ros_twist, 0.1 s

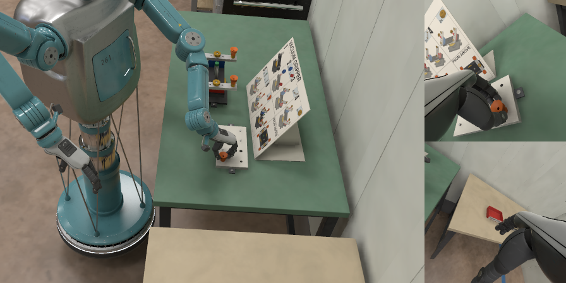R 338 -455 1153, 0 0 -100, 100 0 0, 96, tips 15 -12 123, 21 106 124, 4 106 125. L 549 44 894, 0 0 -100, -67 -75 0, 21, tips 16 -29 123, 21 -64 125, 4 -66 125. Base. Camera 973 -1061 2198, -27 63 -72, 88 47 8

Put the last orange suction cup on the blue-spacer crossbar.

right_twist: {linear: {x: 0.000, y: 0.000, z: 0.000}, angular: {x: 0.00, y: 0.00, z: 0.00}}
right_gripper: {position: 0.096}
right_thumb: {thumb_x: 0.000, thumb_y: 0.000, thumb_z: 0.000}
right_index: {index_x: 0.000, index_y: 0.000, index_z: 0.000}
right_middle: {middle_x: 0.000, middle_y: 0.000, middle_z: 0.000}
left_twist: {linear: {x: 0.000, y: 0.000, z: 0.005}, angular: {x: 0.00, y: 0.00, z: 0.00}}
left_gripper: {position: 0.006}
left_thumb: {thumb_x: -0.004, thumb_y: 0.044, thumb_z: 0.023}
left_index: {index_x: 0.003, index_y: -0.030, index_z: 0.010}
left_middle: {middle_x: 0.002, middle_y: -0.010, middle_z: 0.005}
cmd_vel: {linear: {x: 0.000, y: 0.000}, angular: {z: 0.00}}
